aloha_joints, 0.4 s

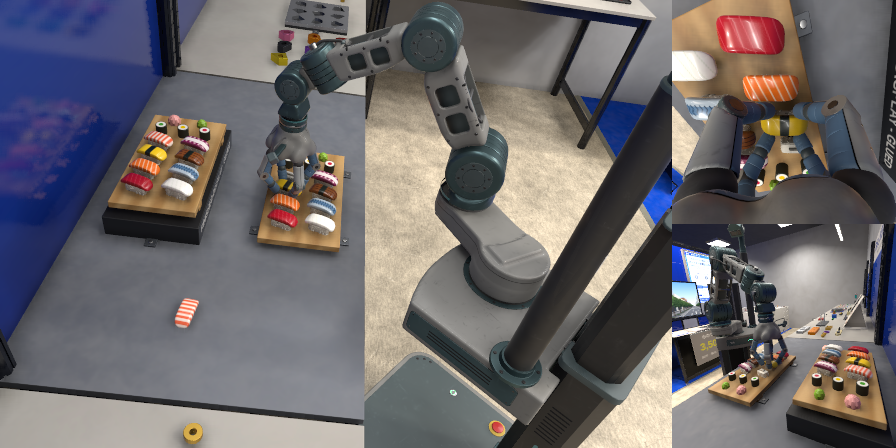R joints 20 -46 26 104 1 50 47, 566 105 862, 0 -1 -100, 93 -38 0, 43, tips 0 -29 157, 30 0 157, 0 32 157, -32 0 157. Torso joints 550. Base. Camera -125 830 1660, 44 -60 -67, -72 -68 13
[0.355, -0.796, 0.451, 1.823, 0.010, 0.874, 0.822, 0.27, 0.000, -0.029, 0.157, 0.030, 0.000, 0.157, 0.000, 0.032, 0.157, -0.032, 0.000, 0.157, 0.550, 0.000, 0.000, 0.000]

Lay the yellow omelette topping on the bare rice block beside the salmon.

[0.354, -0.795, 0.455, 1.823, 0.010, 0.870, 0.822, 0.32, 0.000, -0.036, 0.158, 0.036, 0.000, 0.157, 0.000, 0.038, 0.157, -0.037, 0.000, 0.158, 0.550, 0.000, 0.000, 0.000]
